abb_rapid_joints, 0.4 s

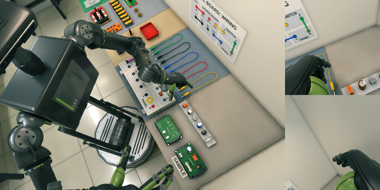R joints 46 44 -1 123 -105 74 -104, 465 -174 1278, 20 90 -39, 98 -16 13, 96, tips 15 -12 123, 21 106 124, 4 106 125, -13 107 122, -28 104 102. L joints 26 31 -39 124 4 -104 93, 466 176 924, 25 -23 -94, -70 -71 -1, 72, tips 15 12 123, 16 -105 124, 6 -43 75, -10 -40 67, -21 -39 60. Torso joints 460. Camera 558 -192 1749, -30 34 -89, 94 29 -20
T_ROB_R: MoveAbsJ [45.7,44.4,-0.7,123.3,-105.3,74.0,-104.2], vmax, fine, tool0;
T_ROB_R: g_MoveTo 96.0;
T_ROB_R: Set_thumb [14.9,-12.0,123.1];
T_ROB_R: Set_index [21.1,105.6,124.2];
T_ROB_R: Set_middle [3.9,106.3,125.3];
T_ROB_R: Set_ring [-12.5,106.7,121.6];
T_ROB_R: Set_little [-28.1,104.3,102.2];
T_ROB_L: MoveAbsJ [26.0,30.7,-38.9,124.4,3.9,-103.8,93.1], vmax, fine, tool0;
T_ROB_L: g_MoveTo 71.8;
T_ROB_L: Set_thumb [15.1,12.3,123.0];
T_ROB_L: Set_index [15.5,-105.5,123.8];
T_ROB_L: Set_middle [5.8,-43.5,74.8];
T_ROB_L: Set_ring [-9.8,-39.6,66.5];
T_ROB_L: Set_little [-21.0,-39.1,60.0];
Set_torso [459.9];

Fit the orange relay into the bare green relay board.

T_ROB_L: MoveAbsJ [25.4,30.4,-39.5,123.0,3.0,-102.1,93.5], vmax, fine, tool0;
T_ROB_L: g_MoveTo 53.9;
T_ROB_L: Set_thumb [15.1,-1.4,124.3];
T_ROB_L: Set_index [15.5,-92.0,125.2];
T_ROB_L: Set_middle [5.8,-43.5,74.7];
T_ROB_L: Set_ring [-9.8,-39.7,66.2];
T_ROB_L: Set_little [-21.4,-39.2,60.2];
